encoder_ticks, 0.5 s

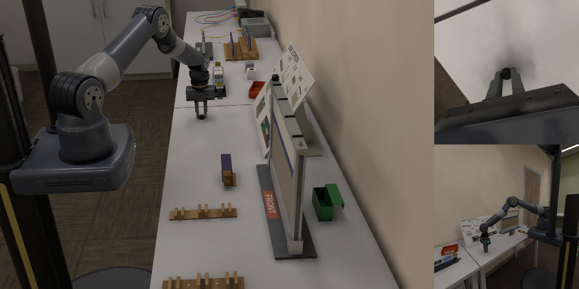R joints -59 77 47 0 56 149, 372 525 16, 0 0 -100, 100 0 0, 19. Torso joints 586. Base. Camera 425 -1127 801, 0 87 -49, 100 -2 -4
1373,2923,2582,2047,2688,3747,19,586,0,0,2048

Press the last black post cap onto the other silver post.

1393,2838,2665,2047,2690,3727,1,586,0,0,2048
